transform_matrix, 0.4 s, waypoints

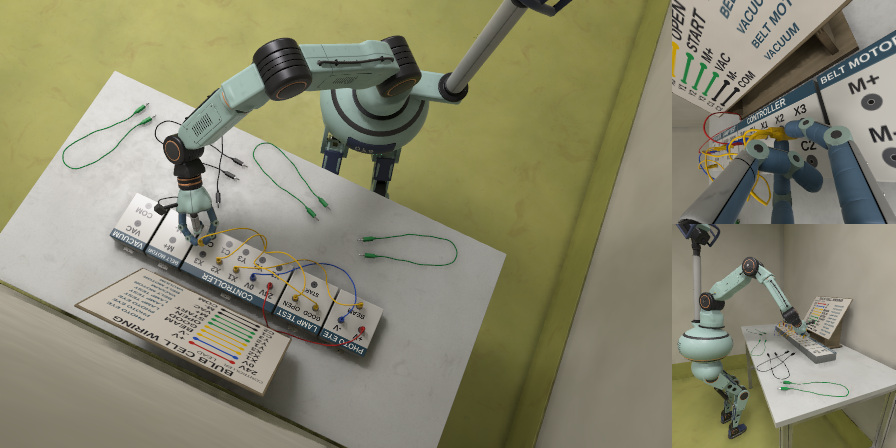R 437 -436 107, 76 21 -62, -60 -13 -79, 18, tips 0 28 99, 12 3 142, -11 3 142. Base. Camera 809 -206 1531, -31 8 -95, -9 99 11
matrix: 0.249 -0.603 0.758 0.437 -0.968 -0.131 0.213 -0.436 -0.029 -0.787 -0.617 0.107; gripper: 0.018; thumb: 0.000 0.028 0.099; index: 0.012 0.003 0.142; middle: -0.011 0.003 0.142
base: 0.000 0.000 0.000

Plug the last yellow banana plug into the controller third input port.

matrix: 0.240 -0.612 0.754 0.456 -0.970 -0.129 0.205 -0.435 -0.028 -0.780 -0.625 0.098; gripper: 0.003; thumb: 0.000 0.028 0.100; index: -0.002 0.000 0.135; middle: 0.003 0.001 0.135
